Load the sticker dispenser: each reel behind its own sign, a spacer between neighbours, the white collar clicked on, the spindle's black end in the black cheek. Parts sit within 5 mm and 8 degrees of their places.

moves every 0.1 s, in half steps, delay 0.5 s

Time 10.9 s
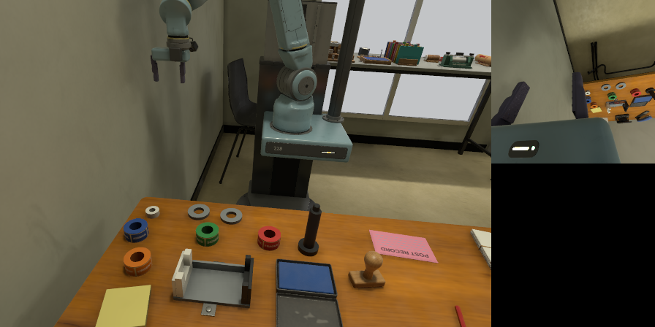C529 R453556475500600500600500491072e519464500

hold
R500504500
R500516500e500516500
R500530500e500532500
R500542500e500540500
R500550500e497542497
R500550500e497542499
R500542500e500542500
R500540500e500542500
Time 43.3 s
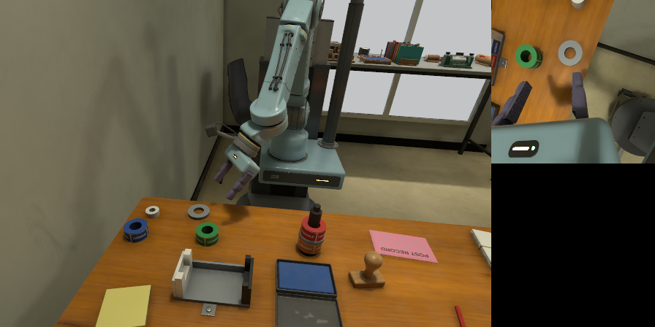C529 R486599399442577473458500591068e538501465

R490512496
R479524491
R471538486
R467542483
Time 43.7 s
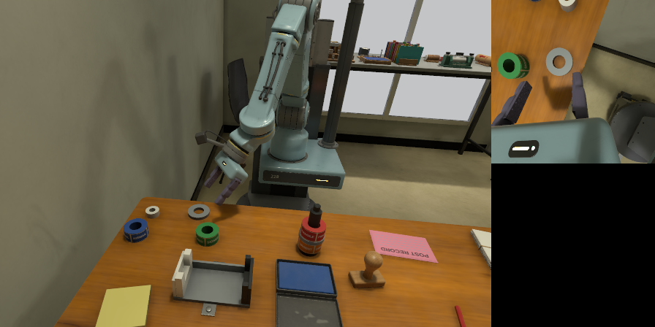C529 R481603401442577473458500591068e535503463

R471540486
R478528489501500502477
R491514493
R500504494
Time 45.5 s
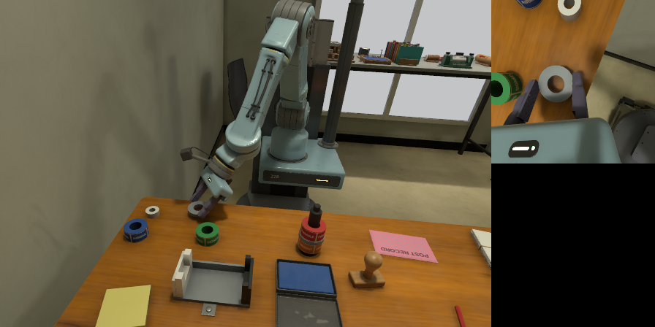C529 R473611396441576473458500591053e531509454

R585450465
R585450465
R581454466
R576458469
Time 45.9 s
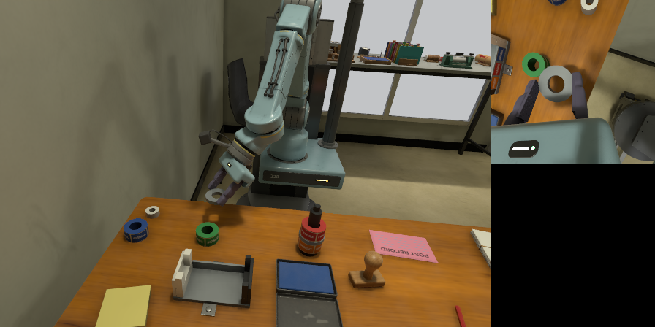C529 R487597391441576473458500591053e537503461

R559466476
R537478485
R518490492
hold
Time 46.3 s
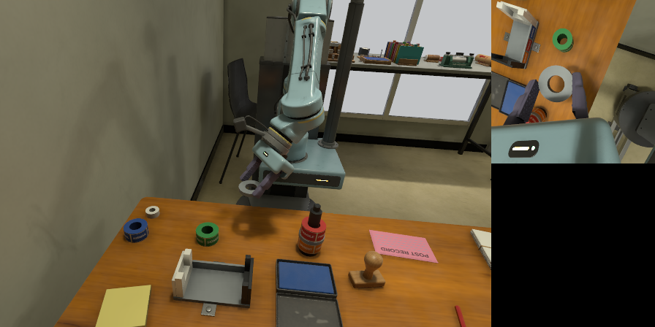C529 R506586384441576473458499591053e544501464

hold
hold
hold
R514502492
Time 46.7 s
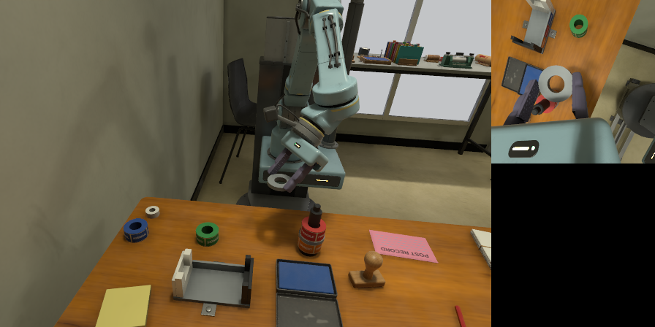C529 R519578378441577473458499591053e549501464

R530502483
R548504474
R559504469
R561510469
R550518475
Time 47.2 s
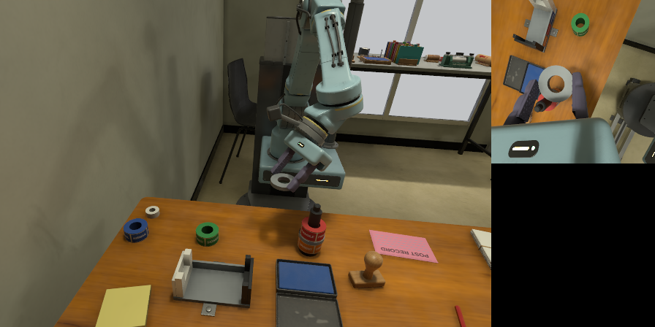C529 R520578378441577473458499591053e549501464

R530526483
R512530493
R502534499
R500536500
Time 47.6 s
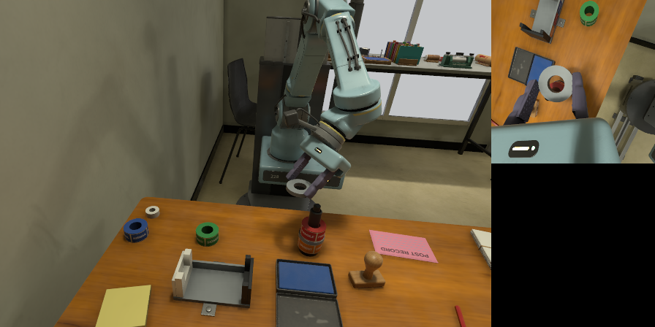C529 R529579373441577473458499591053e552504459

R500538500
R501542502
R500536500
R500526500500500500515
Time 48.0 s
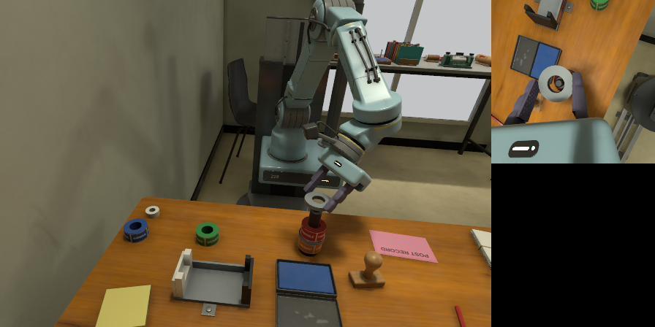C529 R536584369441577473458499591053e556507454

R500514500
hold
hold
hold
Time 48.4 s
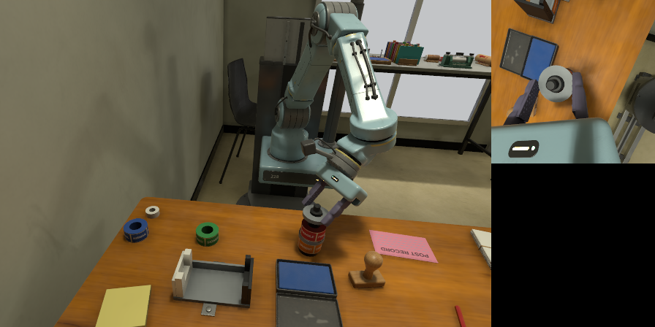C529 R536593369441577473458499591053e556510451

hold
R507484506
R513466512
R518446517
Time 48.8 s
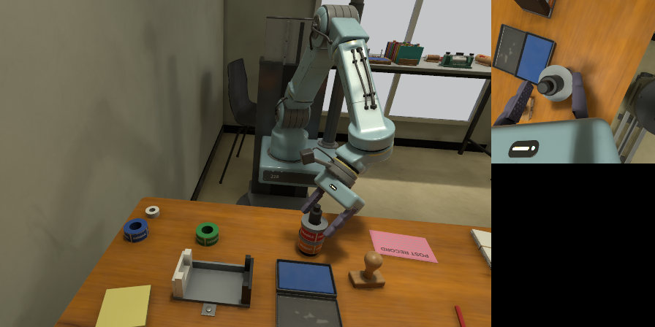C529 R536596369441577473458499591068e557511449

R513434516500500500496
R486438514
R451456512
R418478510
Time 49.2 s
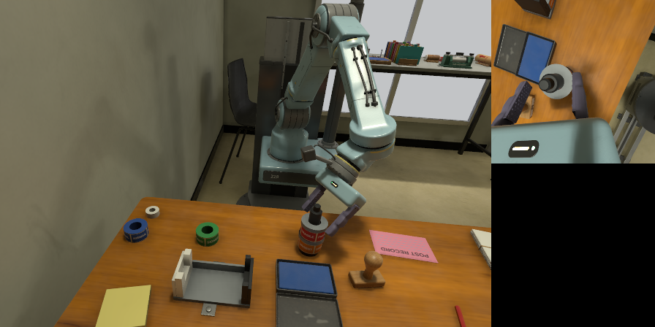C529 R537594370441577473458499591068e557510450

R398490510
R389502509
R391508508
R393514507
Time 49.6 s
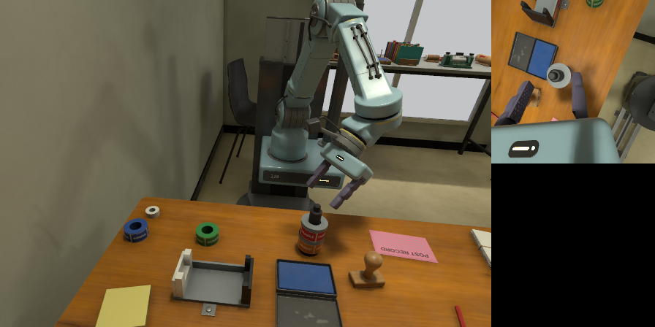C529 R536581373441576473458499591064e556505458

R394518509
R394524509e448510493
R395530509
R397534508
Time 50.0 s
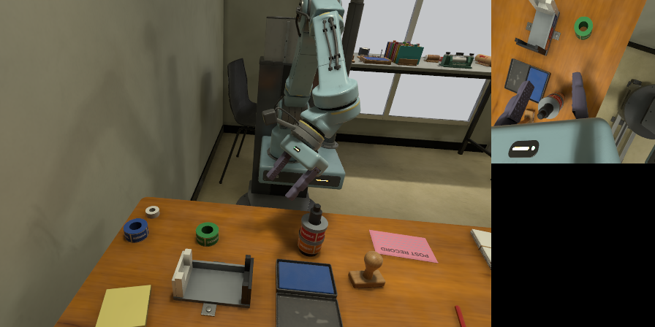C529 R514580375441576473458499591064e548503461

R399538507
R402540508
R402544508
R405546507497500499500
